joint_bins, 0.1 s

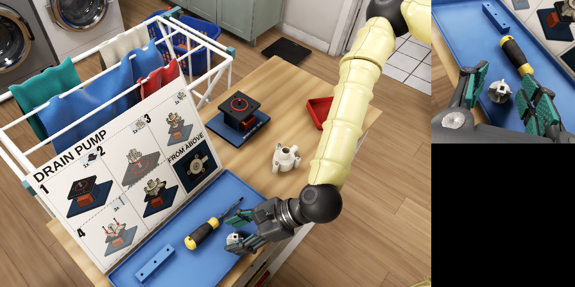R joints 75 29 61 123 6 58 90, 579 87 45, 57 43 -69, 60 -80 0, 58. Torso joints 813. Camera 418 387 817, 37 -51 -78, -80 -60 0

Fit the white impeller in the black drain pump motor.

127 127 128 126 128 127 128 132 128
